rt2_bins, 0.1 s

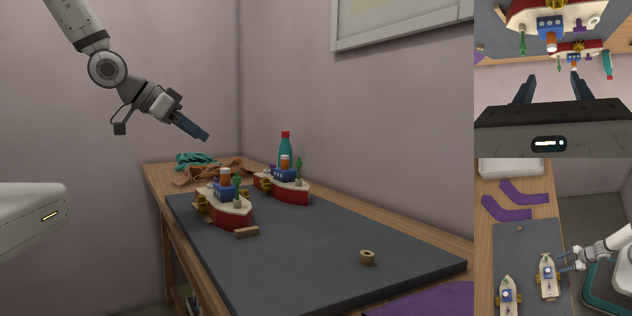R 459 238 227, 70 37 -61, -47 88 0, 60. Camera 612 -436 290, -10 98 -17, 100 9 -2

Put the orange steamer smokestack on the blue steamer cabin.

1 128 128 128 128 128 128 117
